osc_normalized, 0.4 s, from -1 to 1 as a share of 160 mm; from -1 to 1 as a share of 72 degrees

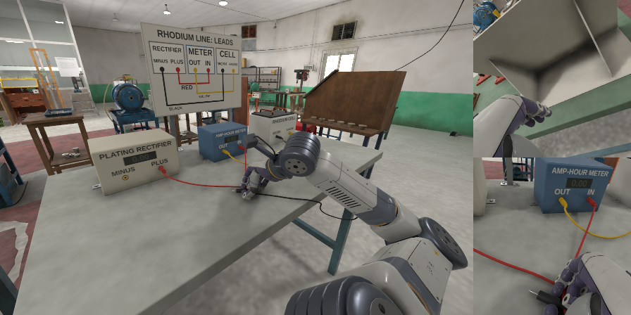R 349 -461 -3, 37 29 -88, 62 -78 1, 2, tips 18 37 106, 18 63 108, 7 44 74, -10 40 66, -21 39 59. L 378 394 146, 0 0 -100, -100 0 0, 96, tips 15 12 123, 21 -106 124, 4 -106 125, -13 -107 122, -28 -104 102. Head -55 23. Camera 102 -76 306, 52 -76 -39, -82 -57 0

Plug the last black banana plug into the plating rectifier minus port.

[0.003, 0.000, 0.005, 0.000, 0.000, 0.000, 1.00, 0.003, 0.021, -0.022, 0.007, -0.039, -0.023, 0.000, 0.000, -0.020, 0.000, 0.000, -0.020, -0.003, -0.001, -0.014, 0.000, 0.000, 0.000, 0.000, 0.000, 0.000, -1.00, 0.000, 0.000, 0.000, 0.000, 0.000, 0.000, 0.000, 0.000, 0.000, 0.000, 0.000, 0.000, 0.000, 0.000, 0.000, 0.000, 0.000]
